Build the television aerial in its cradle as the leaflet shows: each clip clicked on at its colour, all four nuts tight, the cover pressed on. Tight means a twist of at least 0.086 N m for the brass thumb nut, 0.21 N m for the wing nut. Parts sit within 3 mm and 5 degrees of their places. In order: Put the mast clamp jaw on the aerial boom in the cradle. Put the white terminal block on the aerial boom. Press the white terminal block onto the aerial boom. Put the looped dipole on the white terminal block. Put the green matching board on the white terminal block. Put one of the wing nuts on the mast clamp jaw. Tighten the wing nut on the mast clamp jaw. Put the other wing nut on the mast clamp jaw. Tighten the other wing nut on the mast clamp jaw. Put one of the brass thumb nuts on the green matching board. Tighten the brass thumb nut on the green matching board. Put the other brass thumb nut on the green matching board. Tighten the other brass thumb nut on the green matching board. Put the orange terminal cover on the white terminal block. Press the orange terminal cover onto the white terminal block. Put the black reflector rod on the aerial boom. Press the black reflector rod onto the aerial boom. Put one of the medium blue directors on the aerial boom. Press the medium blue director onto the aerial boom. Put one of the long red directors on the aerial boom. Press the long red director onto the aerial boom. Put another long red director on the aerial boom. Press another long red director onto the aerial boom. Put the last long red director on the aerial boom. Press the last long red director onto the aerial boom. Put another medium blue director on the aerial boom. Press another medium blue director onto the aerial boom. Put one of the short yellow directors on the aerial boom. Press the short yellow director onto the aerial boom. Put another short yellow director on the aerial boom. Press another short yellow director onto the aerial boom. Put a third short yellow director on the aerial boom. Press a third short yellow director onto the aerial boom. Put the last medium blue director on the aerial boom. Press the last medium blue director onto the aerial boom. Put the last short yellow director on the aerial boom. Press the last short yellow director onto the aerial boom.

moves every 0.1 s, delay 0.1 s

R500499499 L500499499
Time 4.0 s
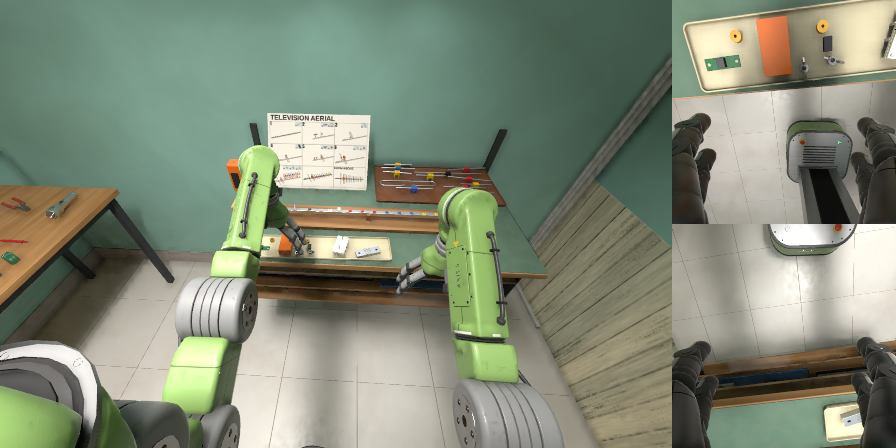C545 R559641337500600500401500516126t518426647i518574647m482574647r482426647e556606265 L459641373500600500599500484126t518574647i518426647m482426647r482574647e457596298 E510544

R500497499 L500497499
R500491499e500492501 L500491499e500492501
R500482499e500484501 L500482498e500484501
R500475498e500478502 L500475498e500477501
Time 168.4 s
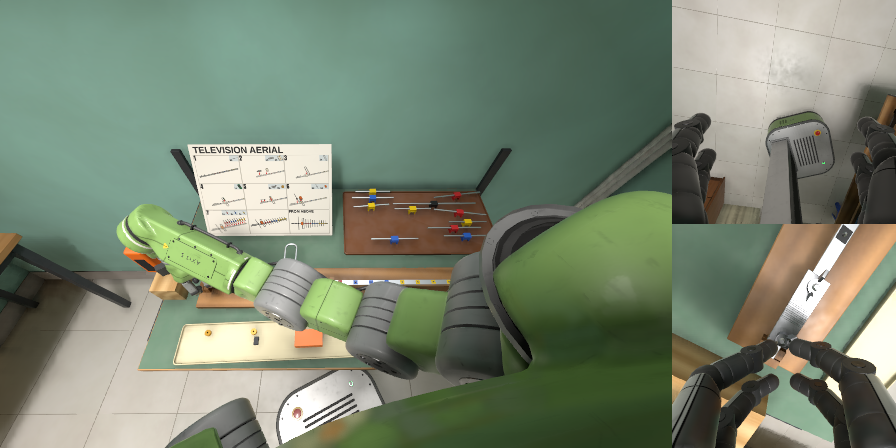C556 R414669317500600500572500430010t518487646i518513647m482513647r482487647e485610288 L383658170500600500484500599126t518574647i518426647m482426647r482574647e443621212 E475555

R509500495500445500500
R507499497500465500500
R503499499
R501499500500498500500
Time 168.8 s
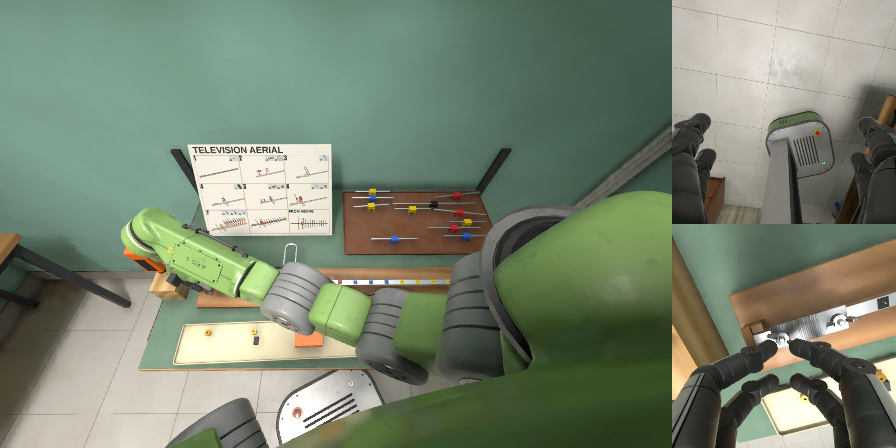C556 R416669316500600500597500476010t518487646i518513647m482513647r482487647e487611287 L383658170500600500484500599126t518574647i518426647m482426647r482574647e443621212 E475555

hold
hold
R505501499500477500500
R509503499500456500500
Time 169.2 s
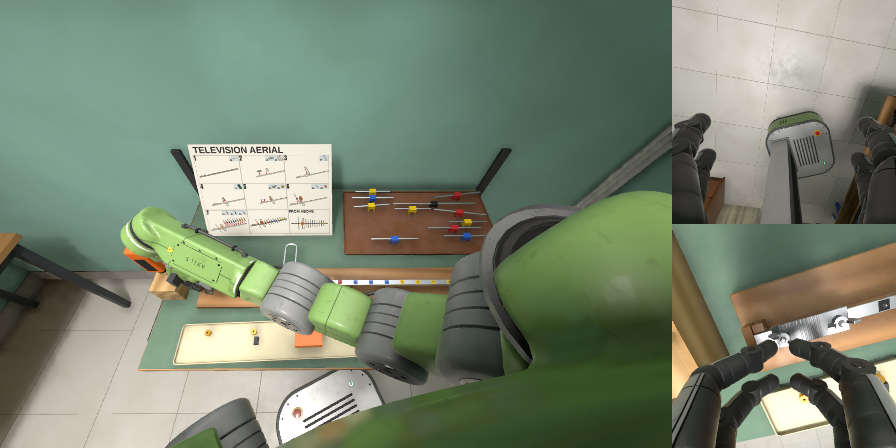C556 R416669316500600500598500479010t518487646i518513647m482513647r482487647e487610287 L383658170500600500484500599126t518574647i518426647m482426647r482574647e443621212 E475555

R507507500500466500500
R503509500500491500500
R498506500500522501500
R494501500500545501500
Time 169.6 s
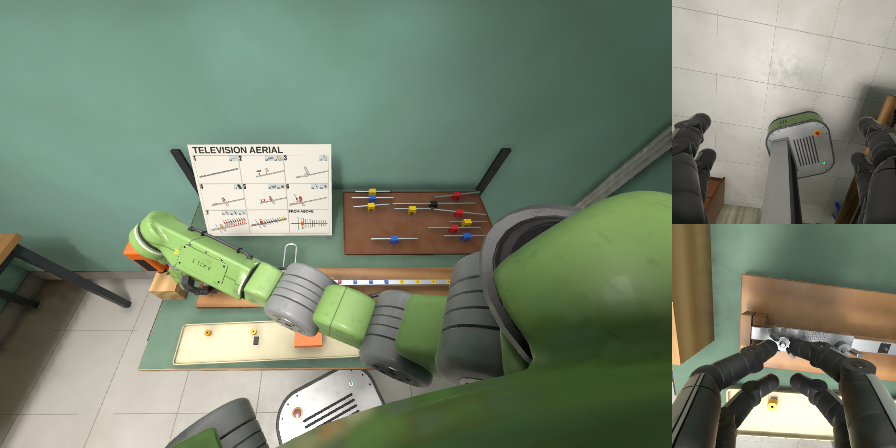C556 R417672316500600500600500505010t518487646i518513647m482513647r482487647e488612286 L383658170500600500484500599126t518574647i518426647m482426647r482574647e442621212 E475555

R492499501500556500500
R493499503500559500500
R494499505500560500500
R496499506500560500500
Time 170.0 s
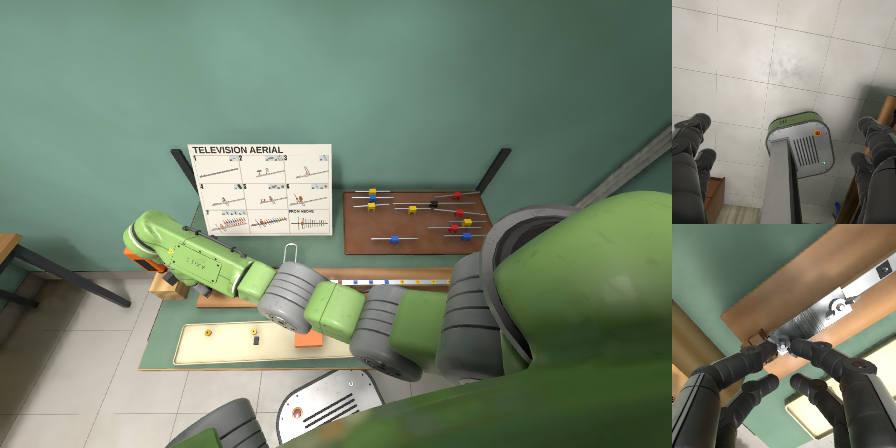C556 R414672317500600500577500437011t518487646i518514647m482513647r482487647e486612287 L383658170500600500484500599126t518574647i518426647m482426647r482574647e443621212 E475555

R498499507500559501500
R499499508500559501500t501501500
R501500508500559500500i500499500
R503499508500559500500
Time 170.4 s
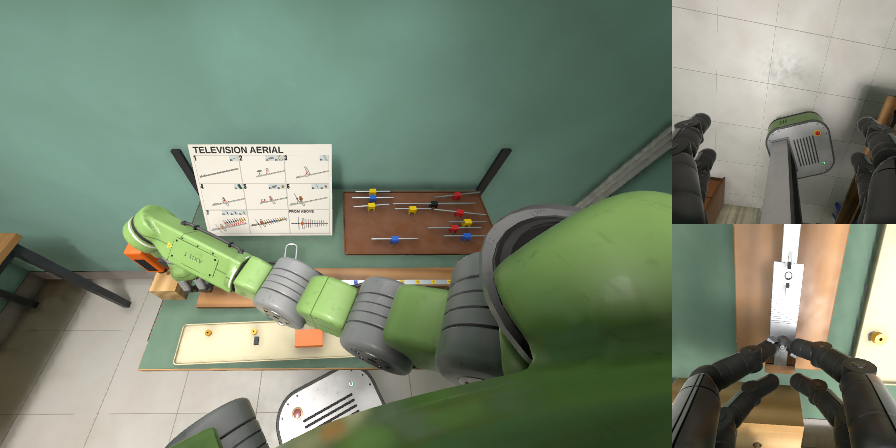C556 R412672321500600500491500400011t518486647i518513647m482513647r482487647e483612290 L383658170500600500484500599126t518574647i518426647m482426647r482574647e443621212 E475555

R506499508500559500500
R507499507500559500500
R508499505500559500500t501501500
R509499503500560500500i500498499
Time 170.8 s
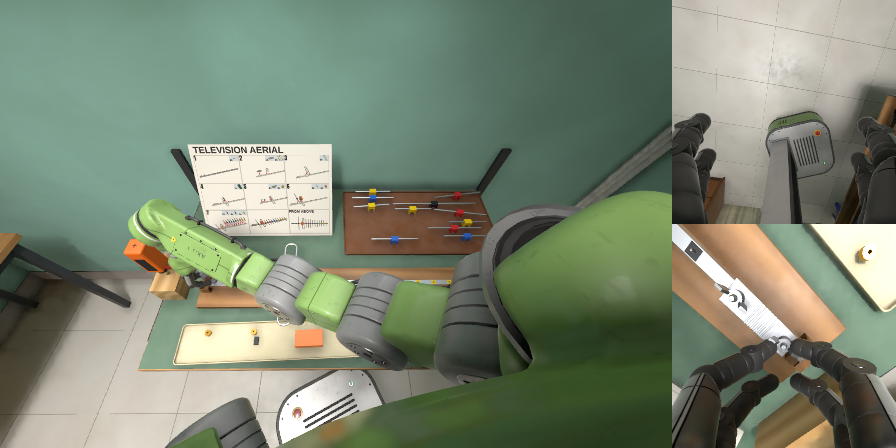C556 R414672324501600500425500433011t518487647i518514647m482513647r482487647e484613291 L383658170500600500484500599126t518574647i518426647m482426647r482574647e443621212 E475555

R510499502500559500500
R510500501500551500500
R503499500500511500500
R496498499500468500500
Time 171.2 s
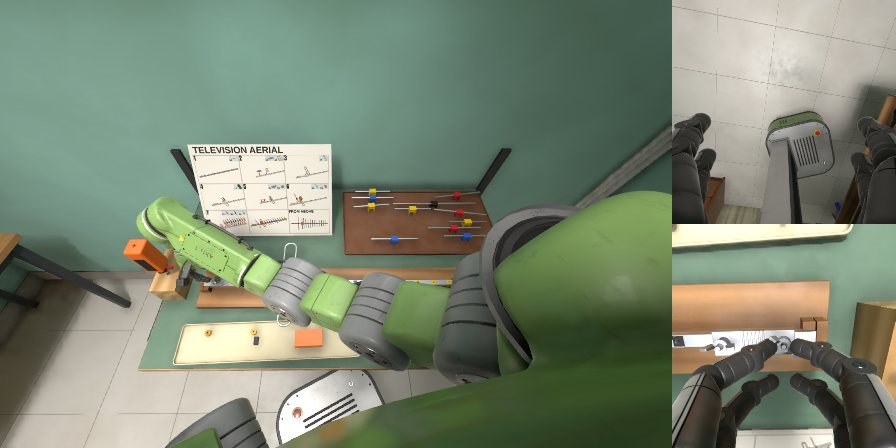C556 R417672325501600499400501497010t519487647i518514647m482513647r482487647e486616291 L383658170500600500484500599126t518574647i518426647m482426647r482574647e443621212 E475555

R493495497500445500500
R493492495500441500500t500501499i500500501
R494491494500441501500t499500500
R496493492500441501500i500501500
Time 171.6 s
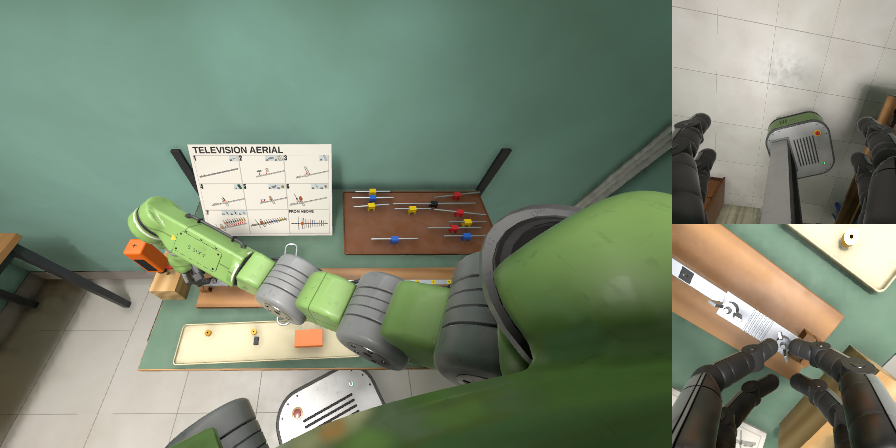C556 R413670323500600500434500424009t519488646i518513647m482513647r482487647e483612291 L383658170500600500484500599126t518574647i518426647m482426647r482574647e443621212 E475555

R498496491500441500500
R499498491501441500500
R501499491501441500500
R503499491500441500500
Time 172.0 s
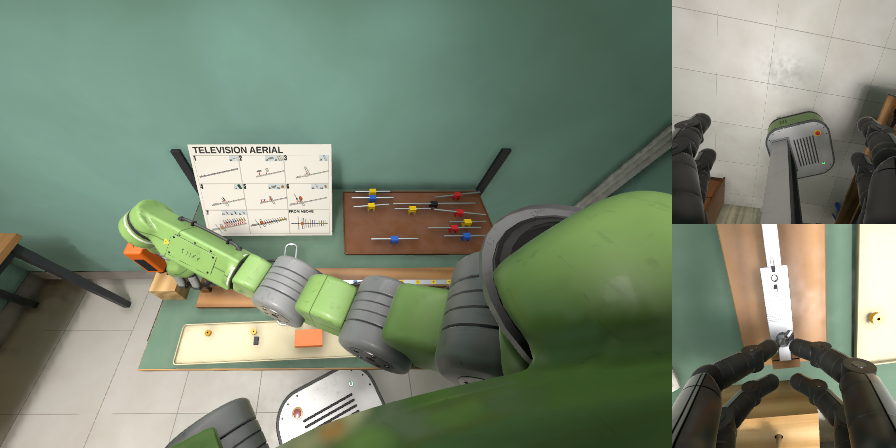C556 R412669320500600500515500401010t518487647i518513646m482513647r482487647e483611289 L383658170500600500484500599126t518574647i518426647m482426647r482574647e443621212 E475555

R505499491500441500500
R507499492500441500500
R509499493500441500500
R509500495500441500500
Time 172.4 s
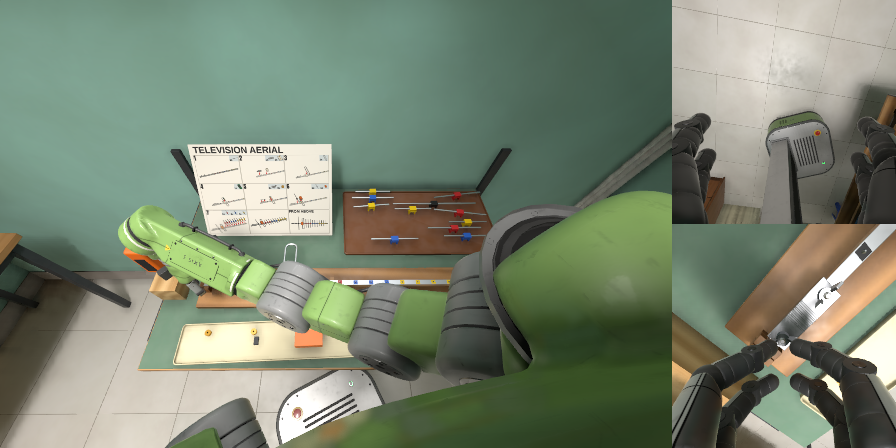C556 R415669317500600500585500447010t518487647i518513646m482513647r482487647e486612287 L383658170500600500484500599126t518574647i518426647m482426647r482574647e443621212 E475555

R510502497500441500500
R509503499500445500500
R507506500500465500500
R503508500501490500500
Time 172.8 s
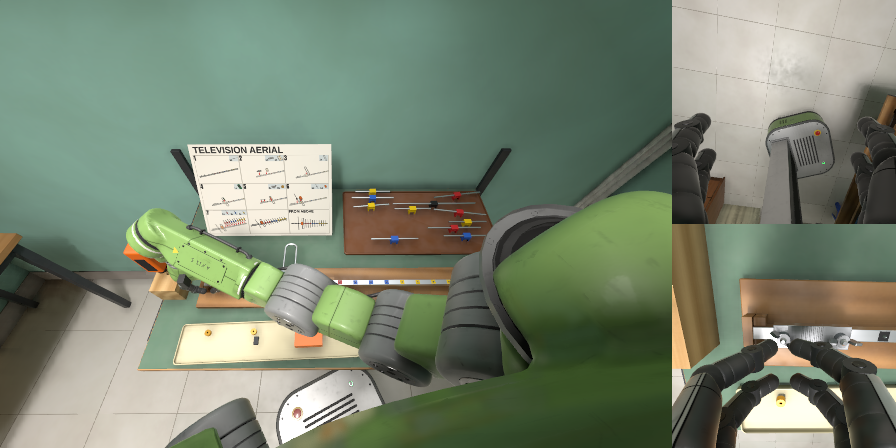C556 R418670316500600500599500516010t518487647i518513646m482513647r482487647e489612286 L383658170500600500484500599126t518574647i518426647m482426647r482574647e443621212 E475555

R498507499500521500500
R494502499500546500500
R492499502500557500500
R493499503500559500500i500499500
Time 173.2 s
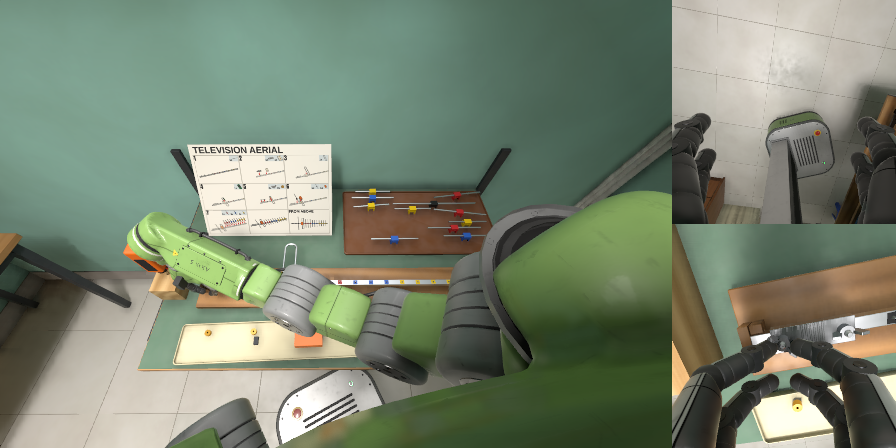C556 R415672316500600500594500465011t518487647i518514647m482513647r482487647e487613287 L383658170500600500484500599126t518574647i518426647m482426647r482574647e443621212 E475555

R494499505500560501500
R496499506500559501500
R498499508500559500500t501500499
R499499508500560500500
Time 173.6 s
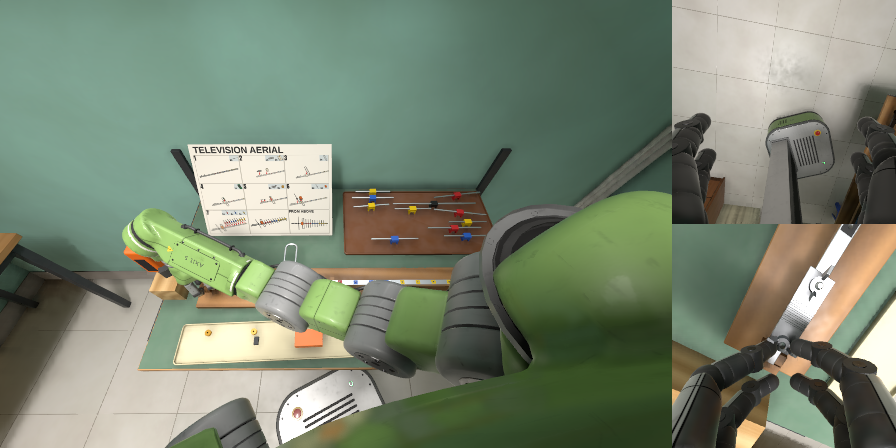C556 R413672319500600500534500406011t518486647i518513647m482513647r482487647e484613289 L383658170500600500484500599126t518574647i518426647m482426647r482574647e443621212 E475555

R501499508500560500500t501501499i500499500
R503499508500559500500
R506499508500559500500
R507499507500559501500
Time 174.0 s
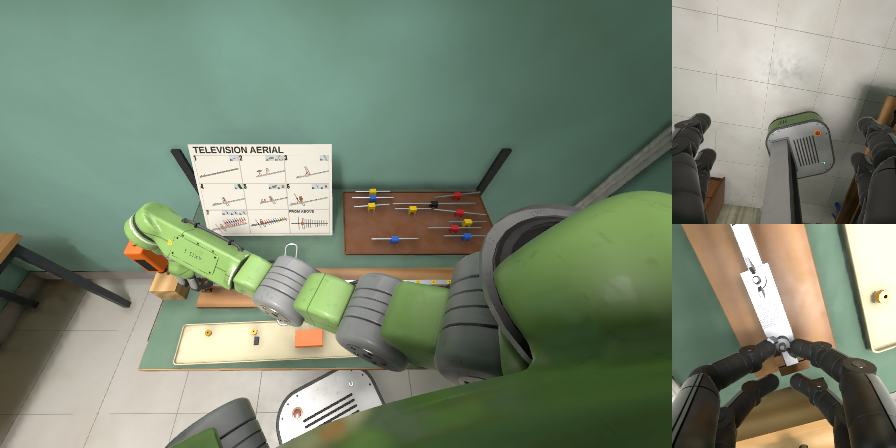C556 R413672323501600500450500413011t518486646i518514647m482513647r482487647e483613291 L383658170500600500484500599126t518574647i518426647m482426647r482574647e443621212 E475555

R509499505500559501500t501502500
R510499504500559500500
R510499502500560500500
R509499501500552500500
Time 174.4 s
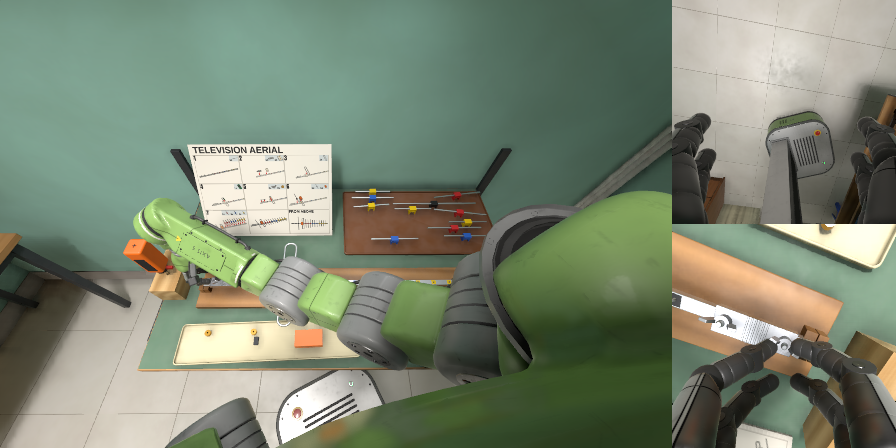C556 R416672325500600500402500481011t519487647i518514647m482513647r482487647e486616291 L383658170500600500484500599126t518574647i518426647m482426647r482574647e443621212 E475555

R503499499500511500500t500501499i500498499
R496498499500467500500
R493495497500446500500
R493492496500441500500
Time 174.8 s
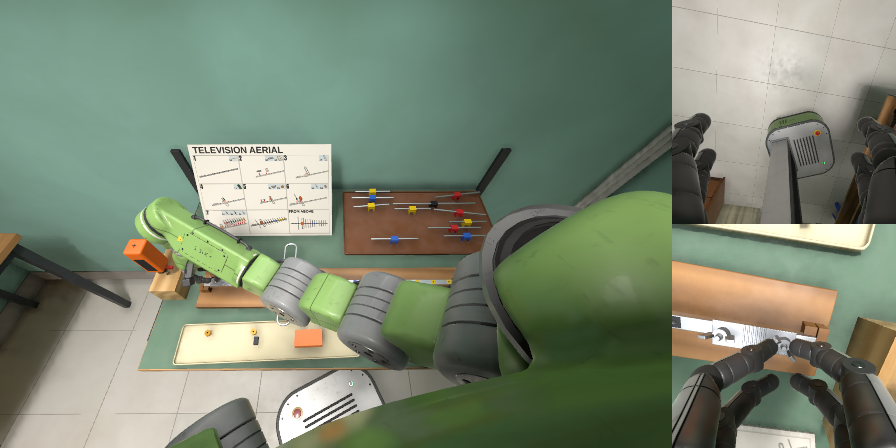C556 R415672325500600500405500469009t519488646i518513646m482513647r482487647e485616291 L383658170500600500484500599126t518574647i518426647m482426647r482574647e443621212 E475555

R494491494500440500500i500500501
R495492492500441500500t499499501
R498496491501441500500i500501500
R499498491501441500500
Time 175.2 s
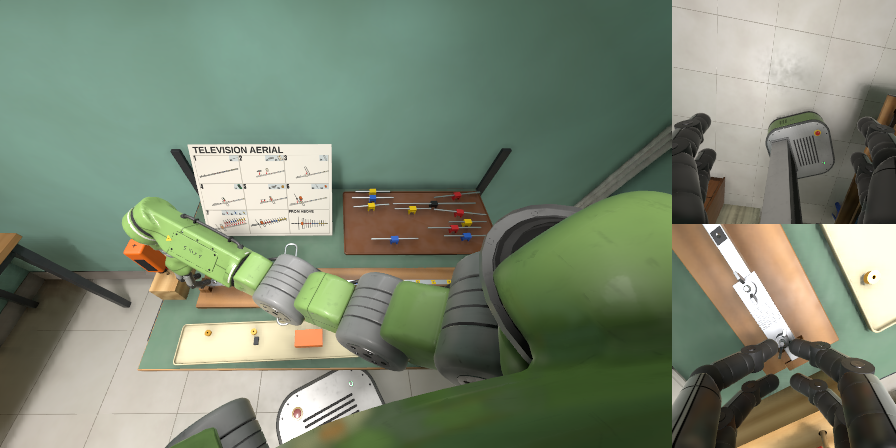C556 R413669322501600500462500408009t519487646i518513647m482513647r482487647e483612291 L383658170500600500484500599126t518574647i518426647m482426647r482574647e443621212 E475555

R501499491500441500500
R503499491500441500500
R505500491500441500500
R507500492500441500500
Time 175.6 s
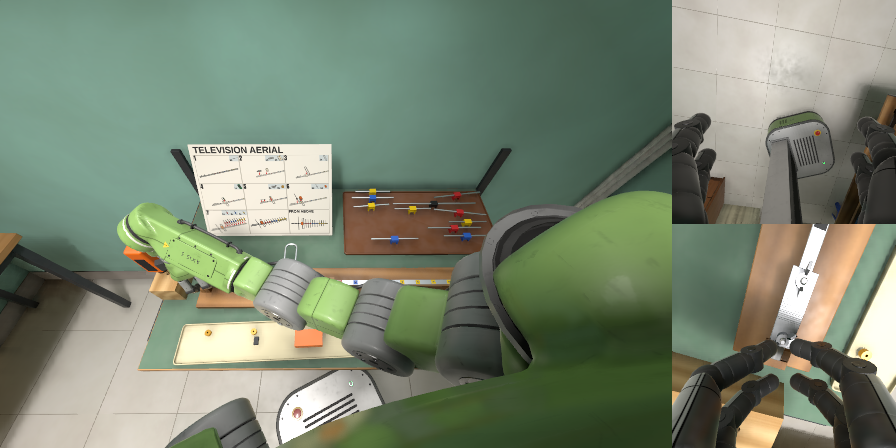C556 R413669318500600500554500416010t518487647i518513646m482513647r482487647e484612288 L383658170500600500484500599126t518574647i518426647m482426647r482574647e443621212 E475555

R508499493500440500500
R509499495500445500500
R506499497500465500500
hold
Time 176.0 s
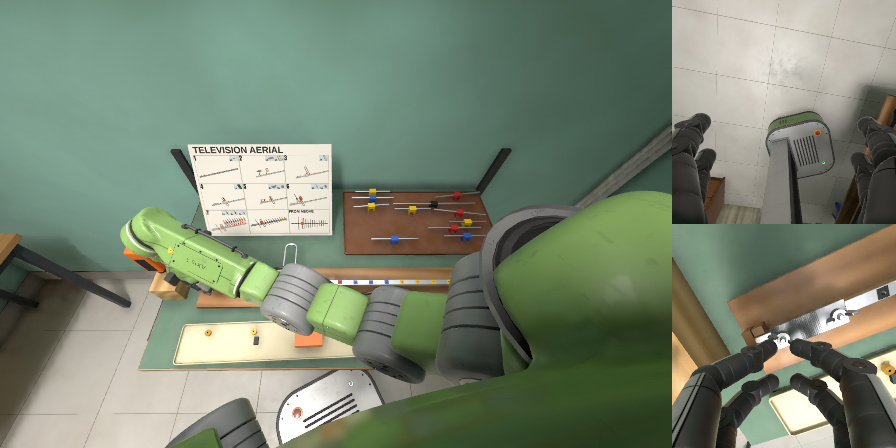C556 R416669316500600500597500474010t518487647i518513646m482513647r482487647e487613287 L383658170500600500484500599126t518574647i518426647m482426647r482574647e443621212 E475555

R501500500500498500500
hold
R502499500500496500500
R506500499500476500500
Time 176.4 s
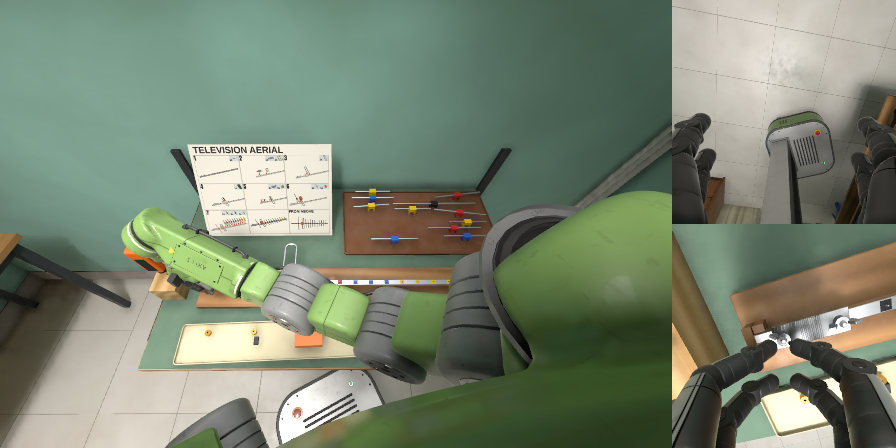C556 R416669316500600500598500478010t518487647i518513646m482513647r482487647e487612287 L383658170500600500484500599126t518574647i518426647m482426647r482574647e443621212 E475555

R509503499500458500500
R507507499500468500500
R503508499500491500500
R498506500500521500500
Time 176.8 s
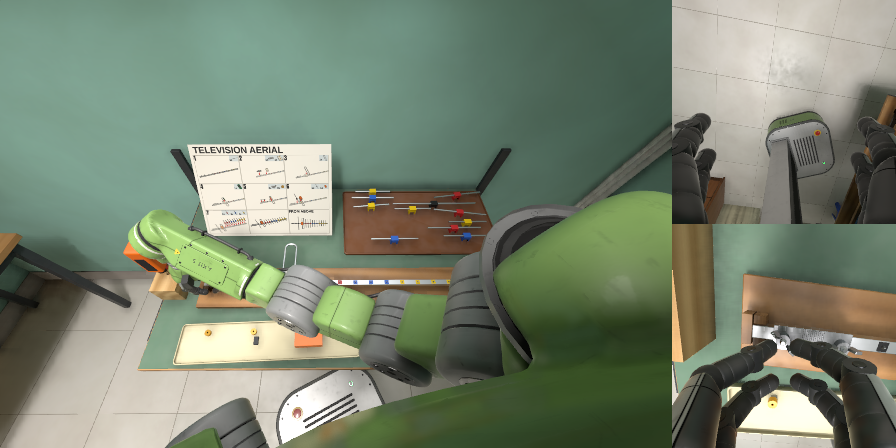C556 R418671316500600500598500518010t518487647i518513646m482513647r482487647e489613286 L383658170500600500484500599126t518574647i518426647m482426647r482574647e443621212 E475555

R493502500500545500500
R492500501500556500500
R493499503500558500500t501500500i500499500
R495499505500558501500
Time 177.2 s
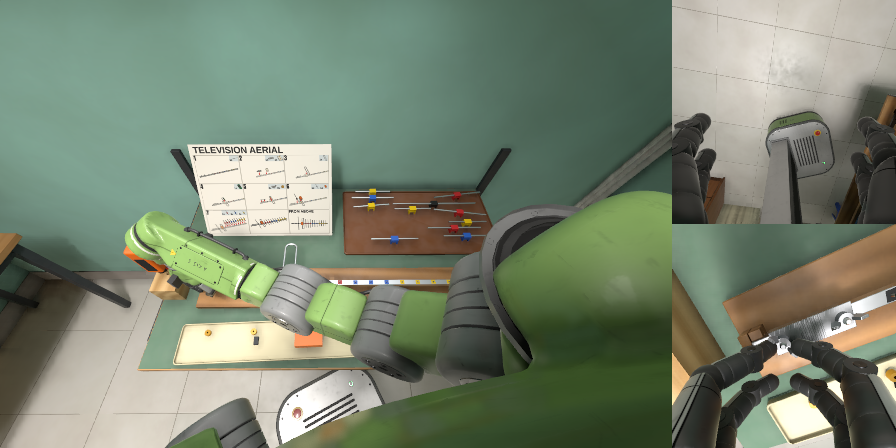C556 R414672317501600500585499447011t518487647i518514647m482513647r482487647e486613287 L383658170500600500484500599126t518574647i518426647m482426647r482574647e443621212 E475555

R496499506501558501500
R497499507500558500500
R499499508500558500500t501501499i500499500
R501499508500558500500
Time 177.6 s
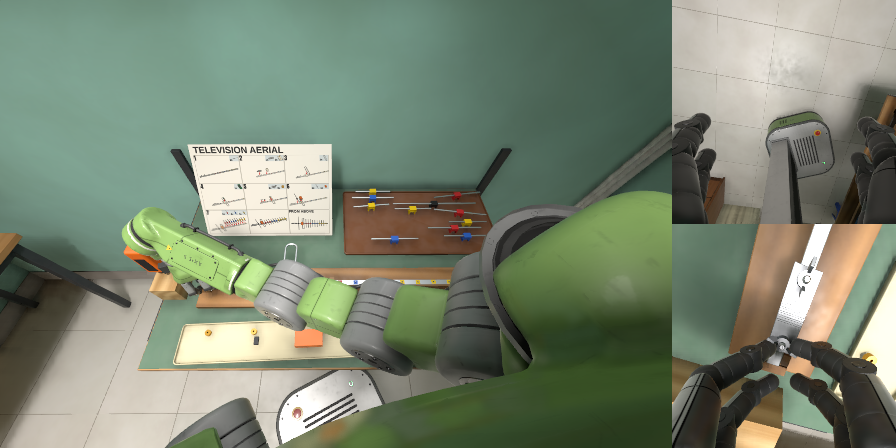C556 R413672320501600500516500401012t518486647i518513647m482513647r482487647e483613289 L383658170500600500484500599126t518574647i518426647m482426647r482574647e443621212 E475555

R503499508500558501500
R505499507500558501500t500502499
R507499506500554500500i500498500
R505499504500534500500t501503499
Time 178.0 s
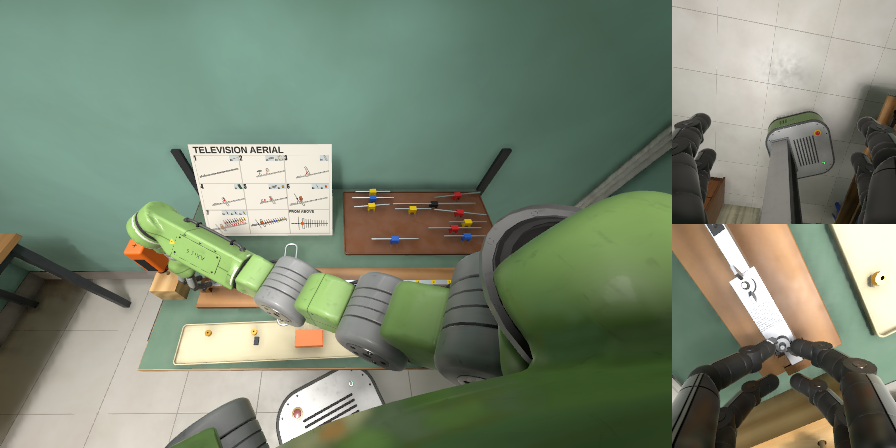C556 R413672323500600500439500421013t517486647i518515647m482513647r482487647e484614291 L383658170500600500484500599126t518574647i518426647m482426647r482574647e443621212 E475555

R503499501500514500500i500497499
Rt502503499i500496498
Rt502504499
R502500500500504500500i500495498
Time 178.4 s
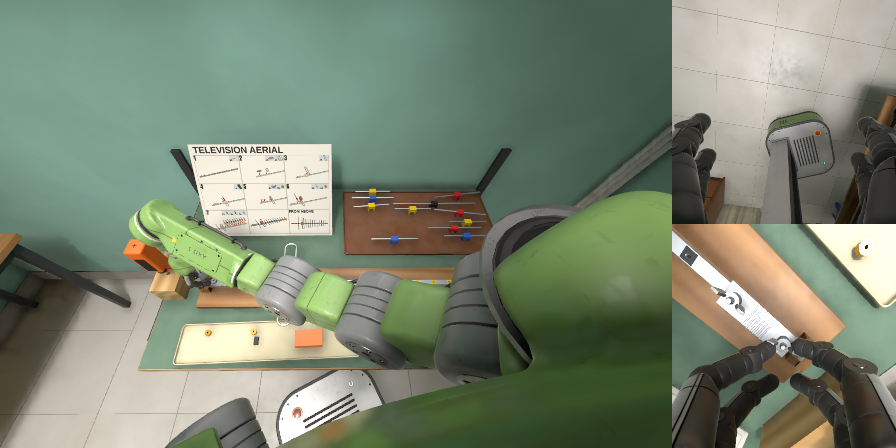C556 R414672324500600500430500429013t517486647i518515647m482513647r482487647e484614291 L383658170500600500484500599126t518574647i518426647m482426647r482574647e443621212 E475555

R505499501500524500500t503504499
R508499503500543500500
R507500502500534500500i500494498
R504499500500514500500i500493498
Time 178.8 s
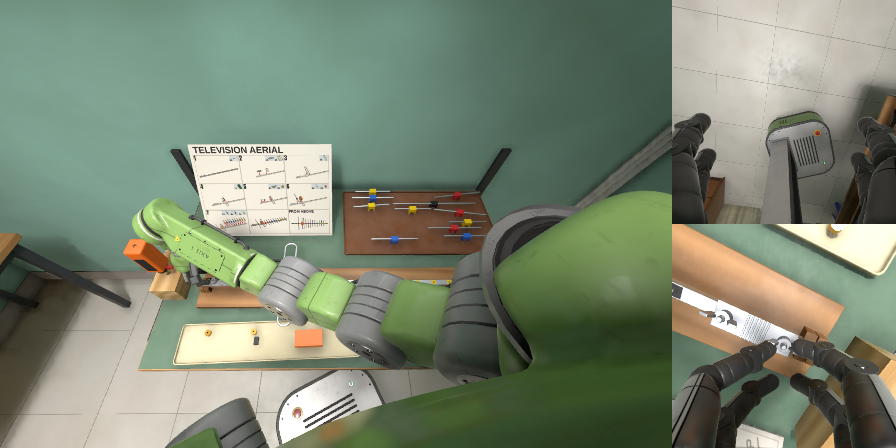C556 R415672325500600500407500463014t517486647i518516647m482513647r482487647e485615291 L383658170500600500484500599126t518574647i518426647m482426647r482574647e443621212 E475555

Rt503504499i500492498
hold
R501500499500498500500t504502499i500494498m500503500r500497500
R499500498500483500500t504500498i500495497m500504500r500496500
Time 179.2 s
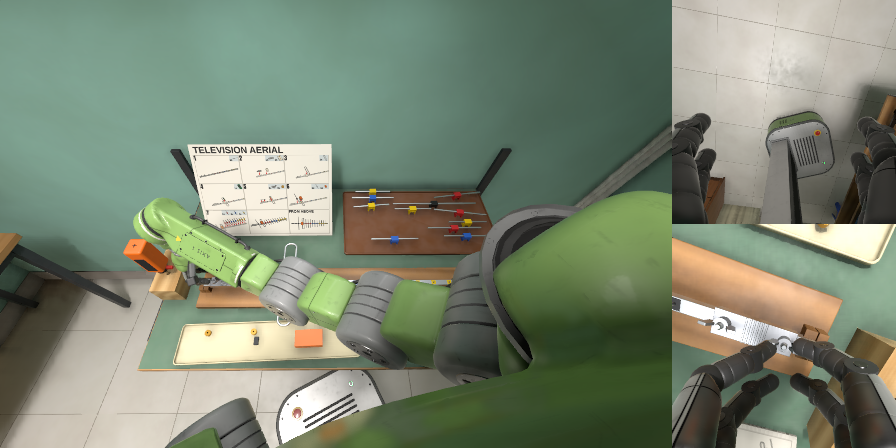C556 R415672325501600500407500463014t518486647i518516647m482513647r482487647e485615291 L383658170500600500484500599126t518574647i518426647m482426647r482574647e443621212 E475555

R497500496500466500500
R496499495500457500500t502499498
R497498494500458500500t501499499i500497498
R499498496500473501500t501499500i500499500
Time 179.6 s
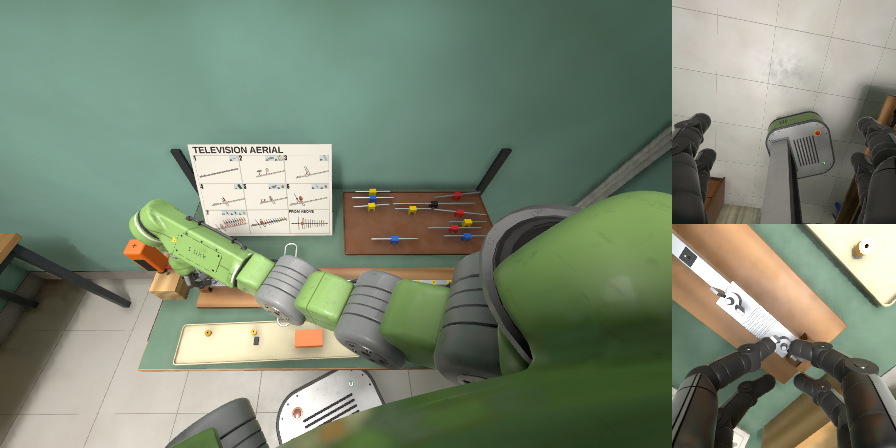C556 R413672323501600500440500420010t521485645i518512645m482517647r482483647e483613291 L383658170500600500484500599126t518574647i518426647m482426647r482574647e443621212 E475555

R501498498t499499501i500504502
R501494500500498500500t498499502
R501491500t497499501i500504501
R501489499
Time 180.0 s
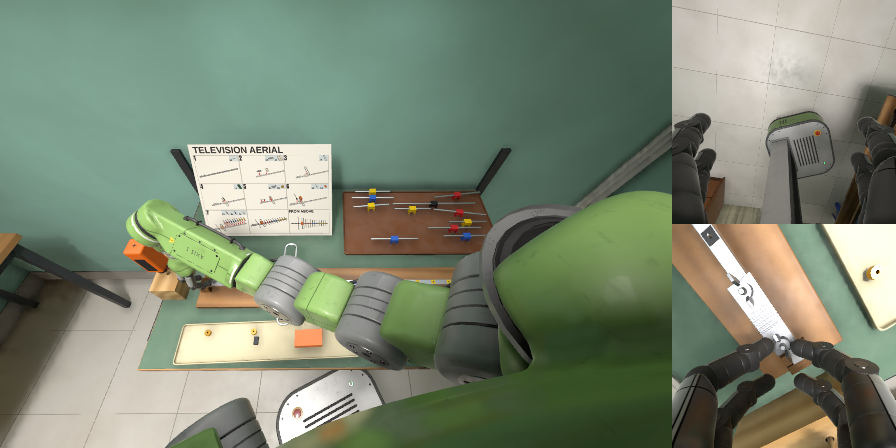C556 R413671323501600500448500414015t519484647i518515646m482517647r482483647e483613291 L383658170500600500484500599126t518574647i518426647m482426647r482574647e443621212 E475555

R502490499
R501493499
hold
hold
